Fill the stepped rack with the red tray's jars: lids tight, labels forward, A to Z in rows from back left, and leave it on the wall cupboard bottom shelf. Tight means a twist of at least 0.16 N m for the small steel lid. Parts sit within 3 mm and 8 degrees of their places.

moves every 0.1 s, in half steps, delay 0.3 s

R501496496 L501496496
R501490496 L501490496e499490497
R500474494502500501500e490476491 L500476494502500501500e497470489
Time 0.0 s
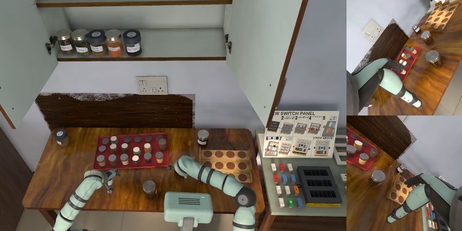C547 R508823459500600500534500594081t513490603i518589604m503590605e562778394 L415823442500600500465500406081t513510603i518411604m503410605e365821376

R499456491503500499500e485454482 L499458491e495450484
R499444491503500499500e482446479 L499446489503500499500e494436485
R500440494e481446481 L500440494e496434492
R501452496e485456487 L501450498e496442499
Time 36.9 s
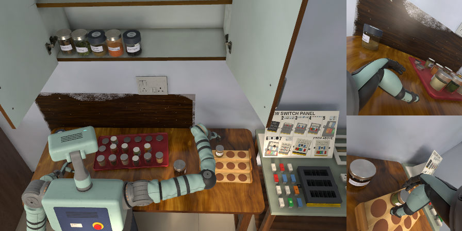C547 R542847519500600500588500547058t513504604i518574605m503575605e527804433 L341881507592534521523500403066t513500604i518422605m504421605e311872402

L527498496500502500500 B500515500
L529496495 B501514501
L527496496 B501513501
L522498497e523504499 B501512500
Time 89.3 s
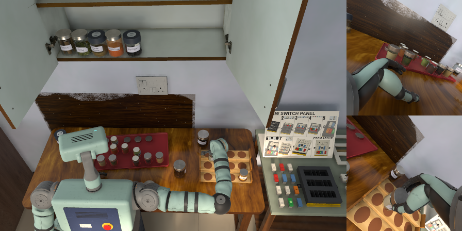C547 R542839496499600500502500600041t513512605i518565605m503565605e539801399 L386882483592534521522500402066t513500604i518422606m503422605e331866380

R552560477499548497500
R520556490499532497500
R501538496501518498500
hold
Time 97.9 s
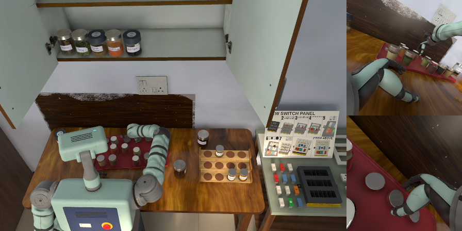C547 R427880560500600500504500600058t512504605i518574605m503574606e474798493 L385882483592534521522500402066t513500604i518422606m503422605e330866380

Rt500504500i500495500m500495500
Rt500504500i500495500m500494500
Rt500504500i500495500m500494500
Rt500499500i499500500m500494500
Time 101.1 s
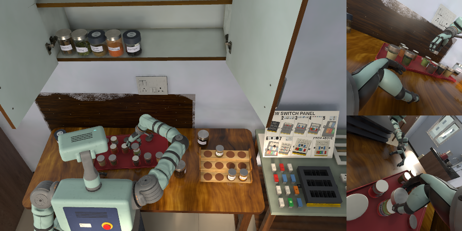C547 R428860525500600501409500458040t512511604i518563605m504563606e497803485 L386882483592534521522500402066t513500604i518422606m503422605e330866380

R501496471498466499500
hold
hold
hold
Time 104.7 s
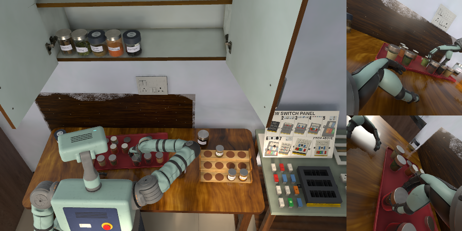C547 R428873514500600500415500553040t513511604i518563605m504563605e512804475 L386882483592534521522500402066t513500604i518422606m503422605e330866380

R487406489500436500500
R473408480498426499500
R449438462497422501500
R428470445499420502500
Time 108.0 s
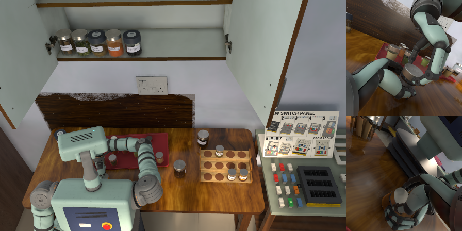C547 R386873482500600500513500401039t513511604i519563605m504563605e449815491 L386882483592534521522500402041t512489604i518436605m503435605e331866380

R502500501500572500500
R502500501500580500500
R502500501500584500500
R500500500499586502500
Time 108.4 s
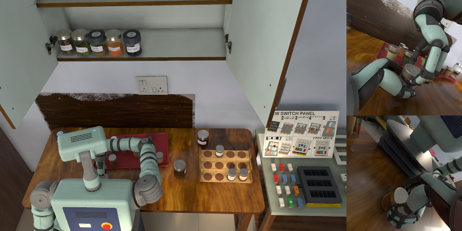C547 R386873482500600500496500400039t513511604i519563605m504563605e455815491 L386882483592534521522500402041t512489604i517436605m504435605e331866380

R500500500501586503500e564488498
R502500501502586501500
R502500501500584500500
R502500501500584500500e530484497
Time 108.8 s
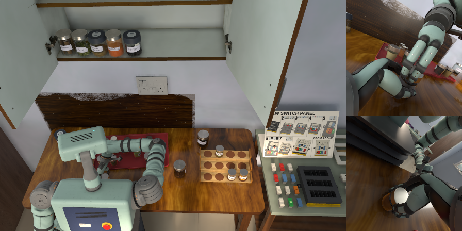C547 R386874482501600500433500426039t513511604i519563605m504563605e470817491 L386882483592534520522500402041t512489604i517436605m504435605e331866380

R503502499500584500500
R503502499500584500500
R503502499502586501500
R502502501502586501500
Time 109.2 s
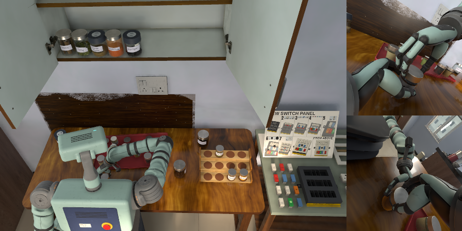C547 R386874482501600500402501481039t513511604i519563605m504563605e478811491 L386882483592534520522500402041t512489604i517436605m504435605e331866380

R502500501502586501500
R502502501503586499500
R502502501503586499500 Lt503472493
R503502499501586498500
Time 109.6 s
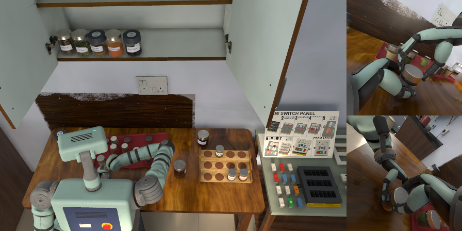C547 R386874482500600499410500544039t513511604i519563605m504563605e479820489 L386882483592534520522500402041t512489605i517436605m504435605e331866380

R503502499501586498500t506528494i497481495
R503500499503566499500
R503500499503532499500t511528494
hold
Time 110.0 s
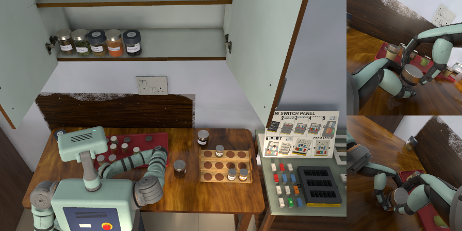C547 R386874482499600499456500590039t509512604i520563605m504564605e468830487 L386882483592534520521499402041t512488604i517436605m504435605e331866380

R504502499t514529493i498483495
hold
Rt506515498i499491498m500494499 Lt504477495i500517496m499510497
R504500499499504497500t498500500i500500501m500500501 Lt504481497i500515497m499509498
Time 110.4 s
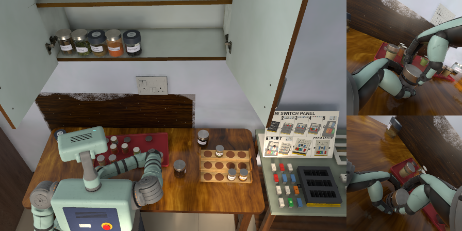C547 R386874483499600500483499599039t508512604i519561605m504564605e460833485 L386882482592534519521500402041t512488604i517436605m504434606e330867381

R504498499t498499500i500501500m500501500 Lt504483498i500513498m499508498
Rt499499500i499502500m500501500 Lt503484498i499512498m500507498
Rt499499499i499502499m500502499 Lt501491499i500506499m500503499
Rt500498500i499502500m500503500 Lt499499500i500499500m500499501
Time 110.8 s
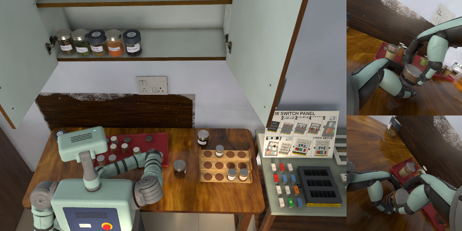C547 R386874483499600500483500599040t509511604i519562605m505565606e460832485 L386882482592534519521500402041t513489604i518436606m503435605e330867381

Rt502494500i500508500m500508500 Lt499500500i500498500m500498501
Rt503494500i499511500m499508500 Lt499500500i500498500m500498500
Rt504496500i499508500 Lt500501500i500498500m500497500
Rt503499500 Lt500502500i500497500m500497500
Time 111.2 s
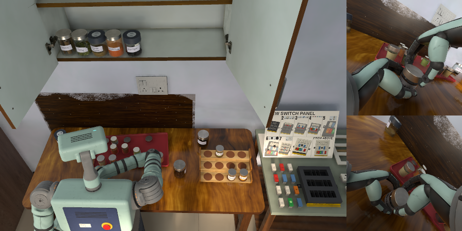C547 R386874483500600500484500599046t508508604i518565605m505567606e460832485 L386882483592534520522500402043t513491605i518436606m503435605e331866380

Lt501507500i500492500m500492500
Rt501501500 Lt500509500i500488500m500489500
Lt500507500
Lm500496499
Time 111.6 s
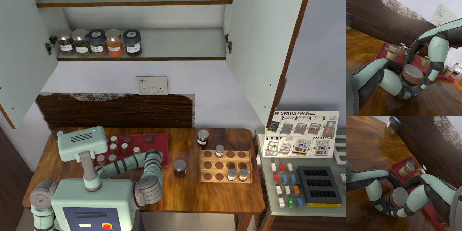C547 R386874483500600500484500599059t511503604i518575605m504575606e460832485 L386882483592534521522500402047t512492605i518433606m503432606e331866380

Lt500501500
hold
R503496499500490500500 Lt500499500
R503496499500474500500
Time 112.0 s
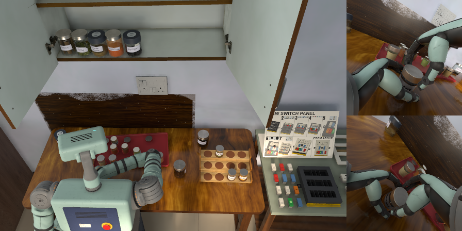C547 R386874483500600500484500599059t512504604i517575605m504575606e460832485 L386882483592534521522500402067t513501605i518421606m503422605e331866380

R503496499502474501500
R503496497502486501500
Rt500507501i500495500m500495500
hold
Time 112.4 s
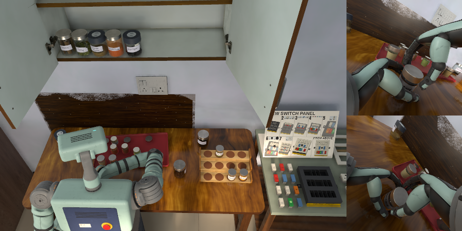C547 R386874483500600500475500597059t512504604i517575605m504575606e463832486 L386882483592534521522500402066t513500605i518421606m503422605e331866380

Rt500506500i500495500m500495500
Rt500503500i500495500m500495500
Rt500499500i500495500m500495500
Rt500498500i500495500m500495500
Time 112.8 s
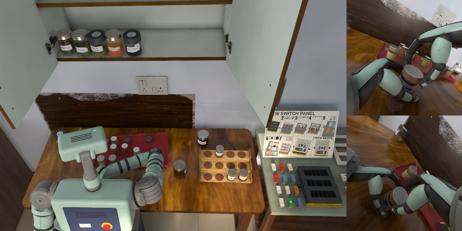C547 R387874483500600501469499595049t512509605i517571605m504571606e464832486 L386882483592534521522500402066t513500605i518421606m503422605e331866380

Ri500495500m500494500
Ri500501500m500494500
Rm500494500
Rt500501500i500499500m500499500
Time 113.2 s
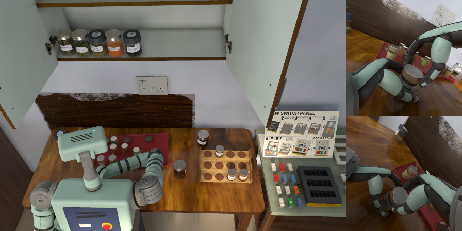C547 R387874483500600501469500595045t512509605i517567605m504566606e464832486 L386882483592534521522500402066t513500605i518421606m503422605e331866380

Rt501507500i500495500m500499499
Rt501512499i500491499m500498498
Rt501514499i500492499m500496499
Rm500496499
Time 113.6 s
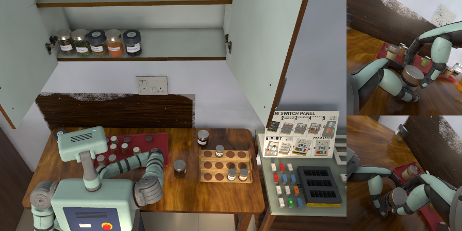C547 R387874483500600501469500595044t512507605i517566605m504562606e464832486 L386882483592534521522500402066t513500605i518421606m503422605e331866380

Rt500511499i500492499m500495499
Rt500509499i500493499
hold
hold
R501496498i500494499m500496499
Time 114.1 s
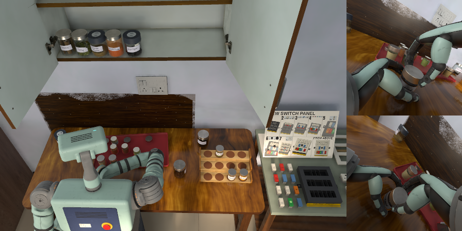C547 R387874483500600501469500595041t513510605i518564605m503562605e464832486 L386882483592534521522500402066t513500605i518421606m503422605e331866380

hold
hold
hold
hold
R503498499
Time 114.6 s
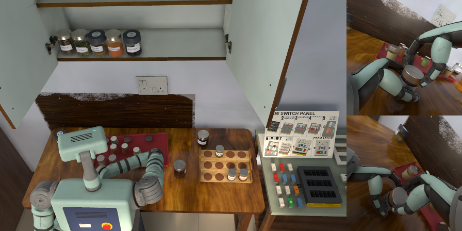C547 R387874483500600501469500595041t512509604i518563605m503561605e464832486 L386882483592534521522500402066t513500605i518421606m503422605e331866380

hold
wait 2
R503480499
R503458499500498500500
R501430498500494500500
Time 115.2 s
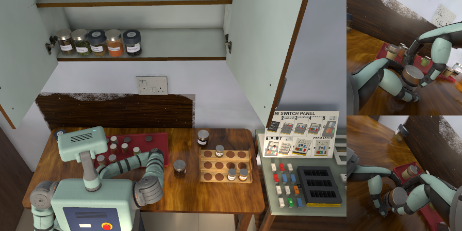C547 R387874483500600501469500595041t512509604i518563605m503561605e464832486 L386882483592534521522500402066t513500605i518421606m503422605e331866380

R501402498500492500500t501511499i499494499
R503382499500490500500t501512499i499493499
R511378504500488500500t501513499i499492499m500495499
R544406525500486500500t501514499
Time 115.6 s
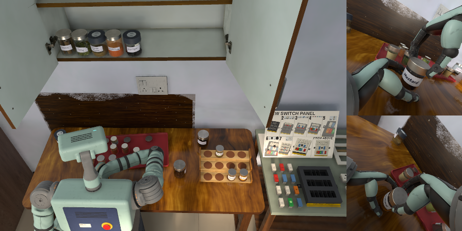C547 R387868483500600500468500595041t512509604i518563605m503561605e464827488 L386882483592534521522500402066t513500605i518421606m503422605e331866380

R581442548498486499500
R605472560498486499500e629538467
R613490565500486500500i500491498e629556448
R613498565503486499500e621550434
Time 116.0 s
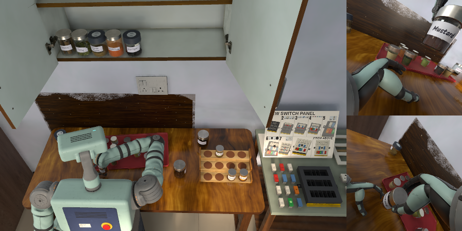C547 R391842485500600500459499591040t512509604i517563605m503561605e469811492 L385882482592534521522500402066t513500605i518421606m503422605e331866380

R612498564503486499500e608538428
R614498557501486498500e597526424
R620498546501486498500e587518421
R623498534501486498500e578510418
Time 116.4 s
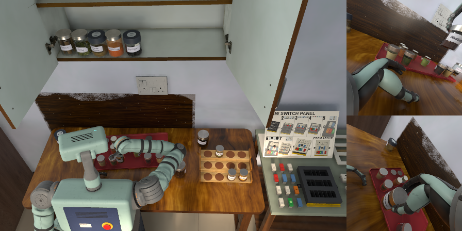C547 R415839500499600500449500586040t512509605i517563605m503561606e497820482 L386882483592534521522500402066t513500605i518421606m503422605e331866380

R625498529501486498500e569504418
R627498525501486498500e557500422
R625498522501486498500e544498430
R625498512501486498500e539496433
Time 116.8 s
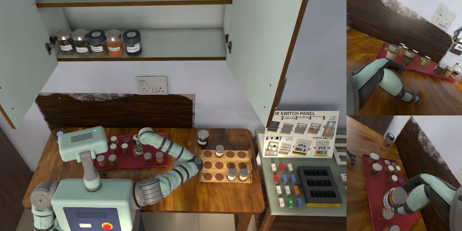C547 R438839510499600500441500581040t512509605i518563605m503561606e518824464 L386882483592534521522500402066t513500605i518421606m503422605e331866380

R625498499501486498500e534494435
R626498487499486497500e529490438
R625496478499486497500e523488442
R625498474499486497500e517492449
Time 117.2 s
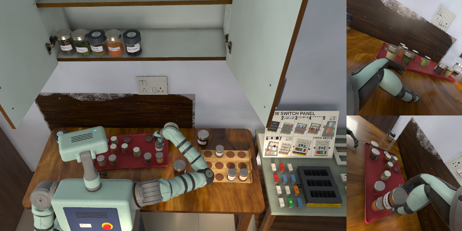C547 R470839516499600500431499573040t512509605i518563605m503561606e529824447 L386882483592534521522500402066t513500605i518421606m503422605e331866380

R623498471499486497500e513492460
R619498464499486497500e513488462 L498498499
R617500452499486497500e511486461
R614498443499486497500e510484463
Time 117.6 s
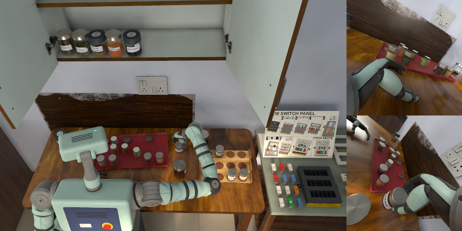C547 R496839513499600501425499566040t512509605i518563605m503561606e534822433 L386882483592534521522500402066t513500605i518421606m503422605e331866380

R612498436497484497500e508480469
R610500435496484499500
R607502436496486499500
R592528446497486497500
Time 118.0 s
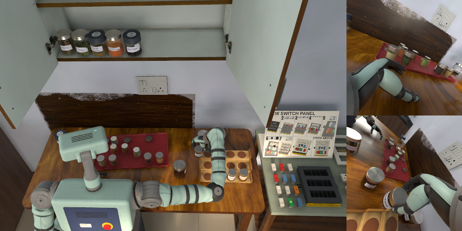C547 R523839504499600501418499558040t512509605i518563605m503561606e537820424 L386882483592534521522500402066t513500605i518421606m503422605e331866380

R569554457499488497500
R535562476499490497500
R508554490497494497500
R497532497
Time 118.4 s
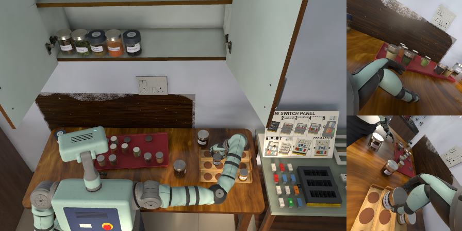C547 R550841489499600501412499547040t512509605i518563605m503561606e538815419 L386882483592534521522500402066t513500605i518421606m503422605e330866380

hold
hold
hold
hold
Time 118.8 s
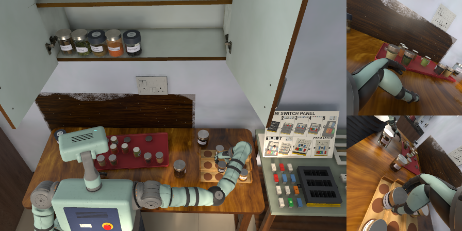C547 R555852486500600501410499543040t512509605i518563605m503561606e537820420 L386882483592534521522500402066t513500605i518421606m503422605e330866380

hold
R496496499
R494496498
hold
hold
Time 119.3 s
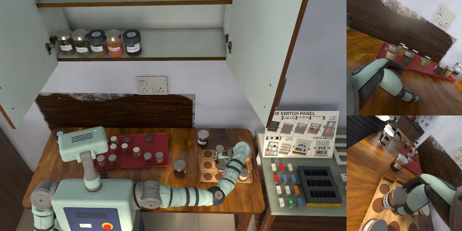C547 R555853486500600500410500543040t512509605i518563605m503561606e537821420 L386882483592534521522500402066t513500605i518421606m503422605e331866380

hold
R497512501500508500500
R495532503500520500500
R495550503500530500500e484556486
R497558501502534501500
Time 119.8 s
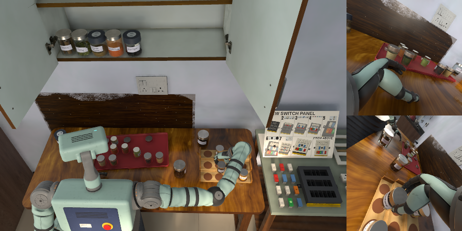C547 R554853486500600500410500543040t512509605i518563605m503561606e537821420 L386882483592534521522500402066t513500605i518421606m503422605e331866380

R498552499500524500500
R496536499501510498500t500510499i499494499m501497499
R496524499t500503500i500498500m500499500
R498518499t500499500i500501500m500501500
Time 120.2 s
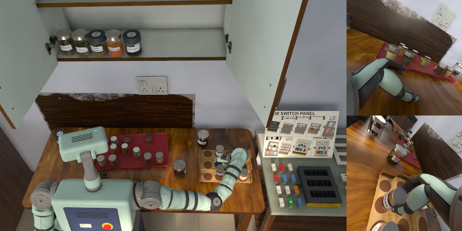C547 R554864487499600500420500561040t512509605i518563605m503561606e534831417 L386882483592534521522500402066t513500605i518421606m503422605e331867380

R499508497500500500500t500499500i500501500m500501500
Rt500499500i500502500m500502500
Rt500498500i500503500m500503500
Rt500495500i500507500m500507500
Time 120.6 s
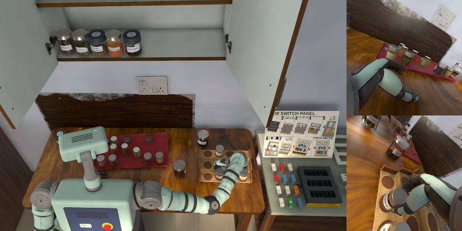C547 R554872487500600500423500564042t512508605i517564605m503561606e531836416 L386882483592534521522500402066t513500605i518421606m503422605e331866380

Rt501493500i500509500m500512500
R498496499t501497500
Rt500501500
Rt500502500
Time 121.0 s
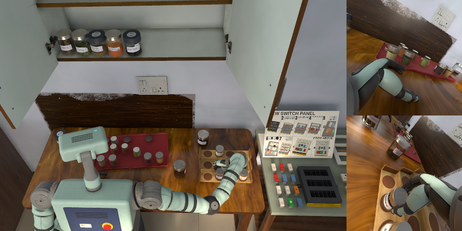C547 R554872487500600500423500564047t512506605i517566605m503564606e531836416 L386882483592534521522500402066t513500605i518421606m503422605e331866380

R499492497
R499470497500496500500
R494446500500490500500
R475422511500476500500
